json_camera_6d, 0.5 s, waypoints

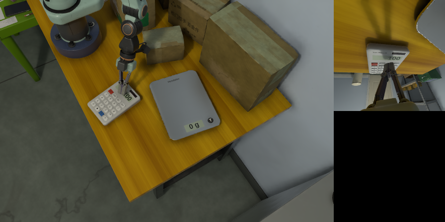R -140 -69 873, -22 80 56, 92 36 -15, 0. Camera 808, 2 -43 -90
{"arm": {"position": [-0.140, -0.069, 0.873], "rotation": [0.326, -0.486, 0.811, 0.920, 0.362, -0.153], "gripper": 0.000}}

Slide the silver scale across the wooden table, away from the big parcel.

{"arm": {"position": [-0.148, -0.070, 0.892], "rotation": [0.307, -0.489, 0.816, 0.929, 0.341, -0.145], "gripper": 0.000}}
